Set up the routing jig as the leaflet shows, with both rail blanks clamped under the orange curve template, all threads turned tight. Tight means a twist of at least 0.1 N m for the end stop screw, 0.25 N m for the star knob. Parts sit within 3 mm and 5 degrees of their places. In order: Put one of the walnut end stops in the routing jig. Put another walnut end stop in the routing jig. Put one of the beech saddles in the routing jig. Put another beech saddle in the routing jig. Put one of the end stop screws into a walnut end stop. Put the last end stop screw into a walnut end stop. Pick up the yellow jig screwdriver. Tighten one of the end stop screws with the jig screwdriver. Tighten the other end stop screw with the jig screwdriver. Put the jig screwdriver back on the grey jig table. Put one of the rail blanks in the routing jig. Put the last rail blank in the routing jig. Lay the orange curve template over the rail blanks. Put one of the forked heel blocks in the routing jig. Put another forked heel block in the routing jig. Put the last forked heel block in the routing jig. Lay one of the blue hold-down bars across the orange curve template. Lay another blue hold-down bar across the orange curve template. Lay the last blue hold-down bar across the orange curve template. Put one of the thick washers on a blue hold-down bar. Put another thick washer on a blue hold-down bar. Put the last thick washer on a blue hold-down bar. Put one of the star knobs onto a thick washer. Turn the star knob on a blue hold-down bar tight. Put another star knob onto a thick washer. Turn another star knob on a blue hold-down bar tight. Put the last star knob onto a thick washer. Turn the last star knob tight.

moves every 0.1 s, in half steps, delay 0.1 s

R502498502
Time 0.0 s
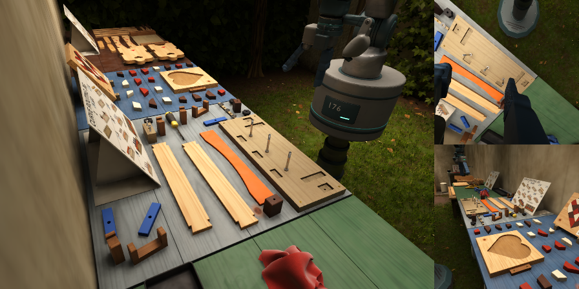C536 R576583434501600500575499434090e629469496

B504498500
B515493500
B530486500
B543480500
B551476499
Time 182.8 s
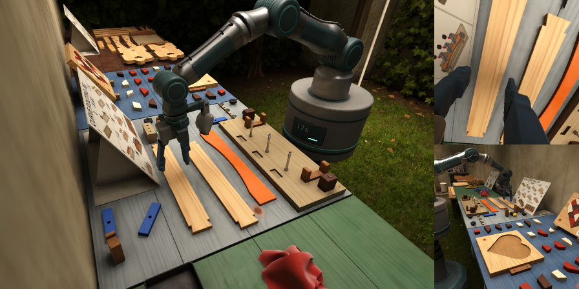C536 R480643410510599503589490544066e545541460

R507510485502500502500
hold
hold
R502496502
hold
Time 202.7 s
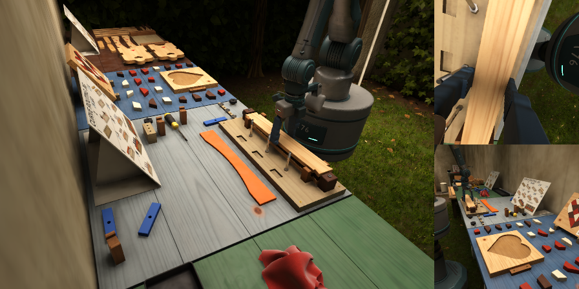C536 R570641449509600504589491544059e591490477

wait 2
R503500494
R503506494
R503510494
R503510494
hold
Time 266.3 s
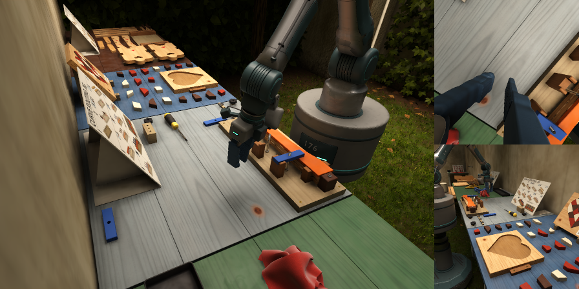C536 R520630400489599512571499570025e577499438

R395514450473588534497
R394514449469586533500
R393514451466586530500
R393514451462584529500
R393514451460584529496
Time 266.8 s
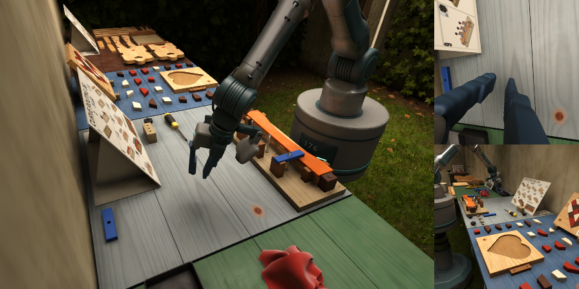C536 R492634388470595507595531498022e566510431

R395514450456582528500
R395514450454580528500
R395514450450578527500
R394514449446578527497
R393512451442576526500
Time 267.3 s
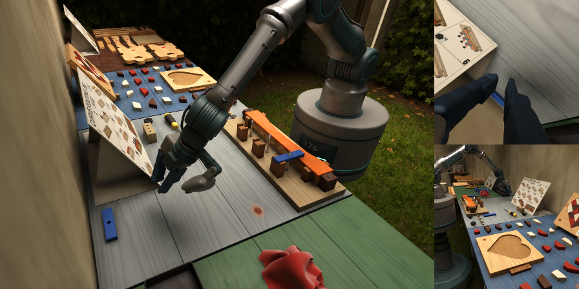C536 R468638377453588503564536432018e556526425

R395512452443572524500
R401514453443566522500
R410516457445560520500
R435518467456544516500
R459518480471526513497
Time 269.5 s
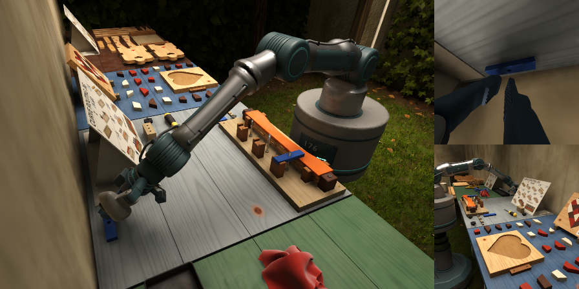C536 R433646361433574496487483402012e545557418

R498516500
R502510500
R504508501
hold
hold
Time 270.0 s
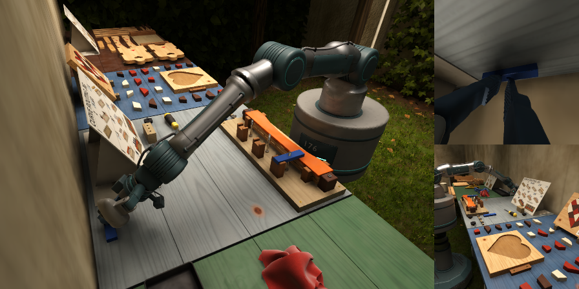C536 R432650360433574496486483402012e544563418

R507502503
R511502504
R515504505
R517504505500500498500
R515504507
R517504507
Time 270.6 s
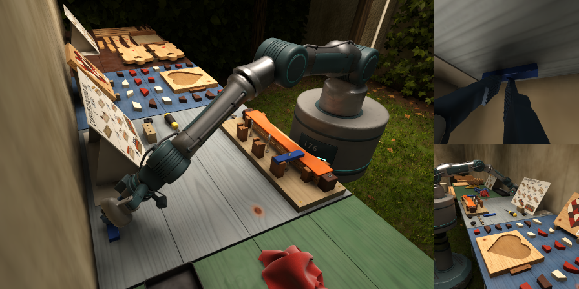C536 R434650361433574496487483402012e544561418

R517504507
R519504506
R517504505
R517504507
R517504507
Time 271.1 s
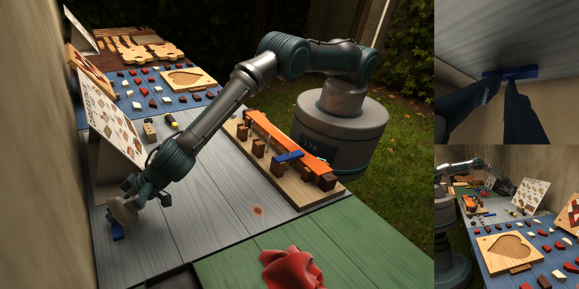C536 R437650362433574496487483402012e545557418

R517504507
R517504505
R517504505
R519504506
R517502505
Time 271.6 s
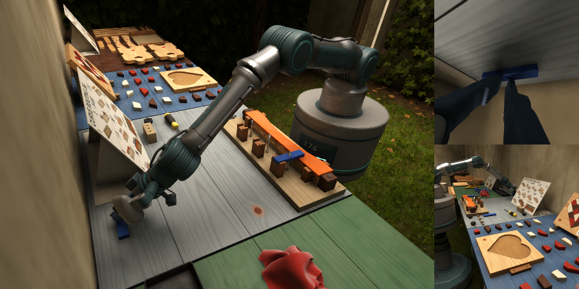C536 R440650363433574496487482402012e546553418

R515502507
R517502507
R517502507
R517502505
R515502505
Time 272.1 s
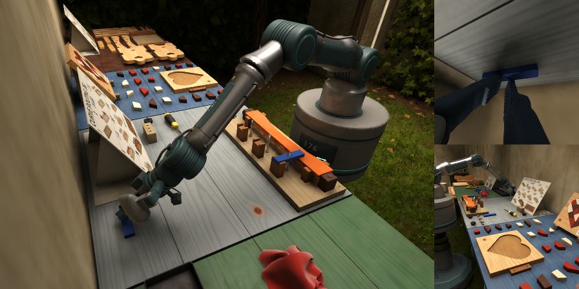C536 R443650364433574496487483402012e547550418

R517502505
R517502505
R517502505
R515502505
R515502507
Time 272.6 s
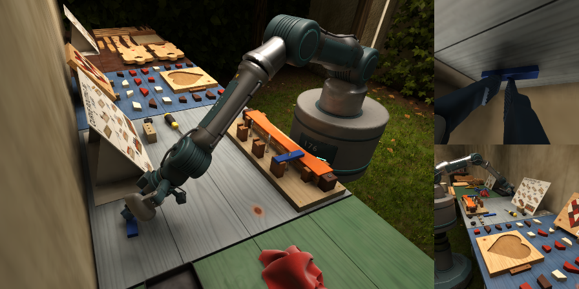C536 R446650365433574496486483402012e549547418

R515502507
R517502507
R517502507
R515502507
R515502507
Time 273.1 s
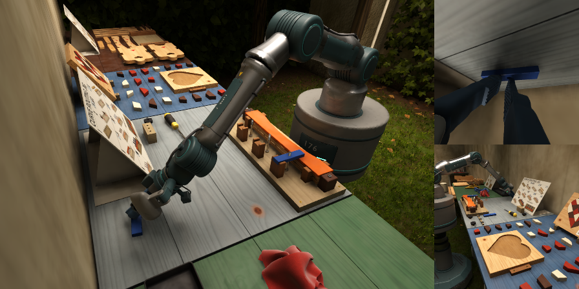C536 R449650366433574496487483402012e550544418

R515502505
R517502505
R515502505
R517500505
R515500505
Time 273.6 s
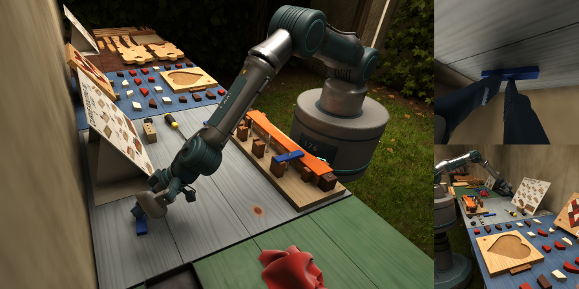C536 R452650366433574496486483402012e551542418

R517500505500498500500
R515500505
R517500507
R515500505
R515500505
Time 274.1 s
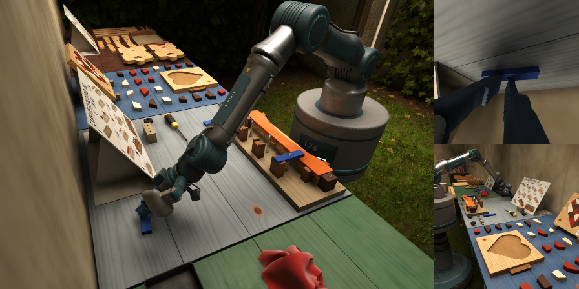C536 R455650367433574496487482402012e552539419

R513500505
R511500504
R507500503
hold
hold
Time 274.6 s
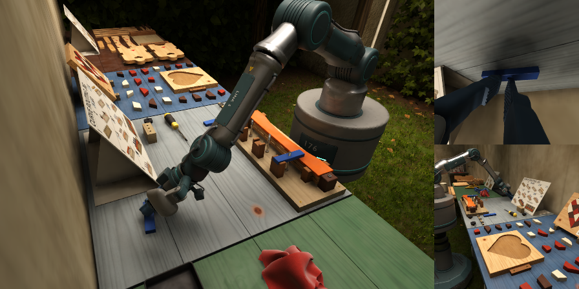C536 R457650368433574496487483402012e553538419

R500486502
R498470500498502498504
R496456499489510492500
R500456498476522485509
R500470498464538475500
R501482496455548467500
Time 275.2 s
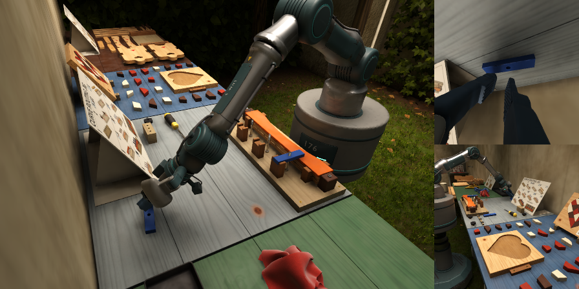C536 R456644368437577495479476405021e554534421

R501492496460546466500
R501496496469538472504
R503498496477528479500
R502498498483524485504
R502496498479530480500
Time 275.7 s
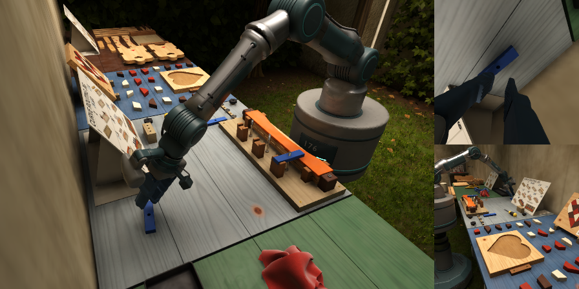C536 R456642367454588489441461429025e550535424

R503496496475540471504
R501500496472548464500
R501502496474550465500
R503506496481540472500
R502508498487528481500
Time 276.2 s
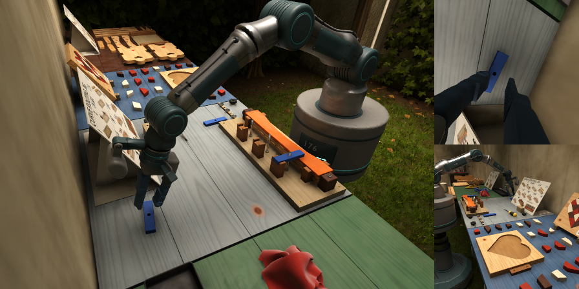C536 R456642365472594483413467463033e545541426

R504506499494514491500
hold
hold
hold
hold
R504512501498498500500
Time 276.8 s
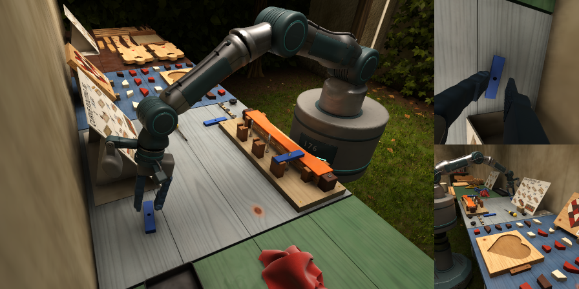C536 R456644365478596481406474477033e543544427

R506528501
R506538501
R504534501
R506526501
R506518501
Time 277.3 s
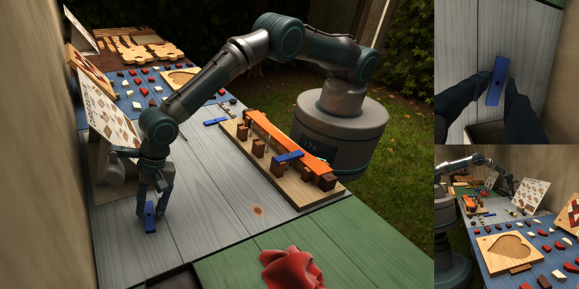C536 R456650365478596480406474476033e542548427

R504506501
R504500501
hold
R504496501500498502467
hold
R502496500500500500500
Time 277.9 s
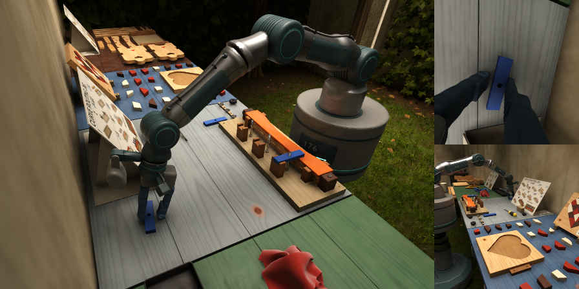C536 R457653365478596480406474476033e542548426

hold
hold
hold
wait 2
R506478503
R511458506500496500500
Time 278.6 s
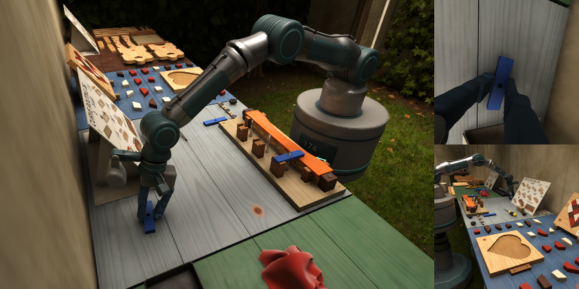C536 R456653365478596480407474476024e542549426

R531432520502486500500
R552424538506474499500
R578428560509460498500
R598446573511450496500
R611464582511444494500
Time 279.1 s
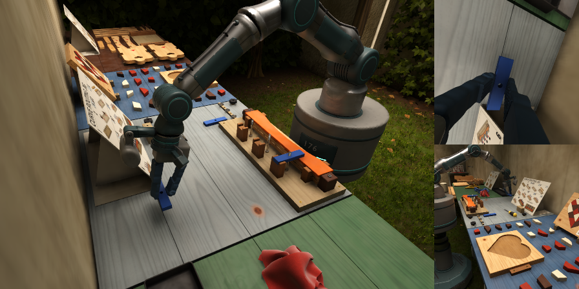C536 R468638374482596479414475456024e548530432

R614470585509442494500
R616474585509440494500
R616474585507440493500
R616476585505440493500
R614476585503440493500
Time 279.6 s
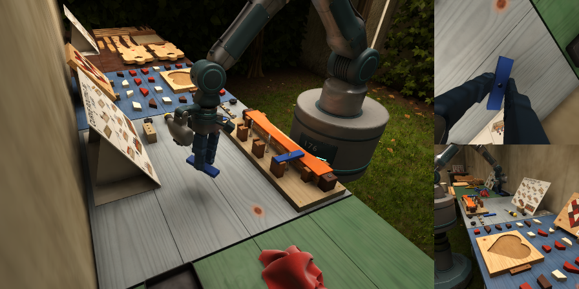C536 R496631394495598480446481418024e561508444

R614476585501440494500
R614474585501442494500
R616474585499442494500
R614474585497440493500
R614476587495440493500
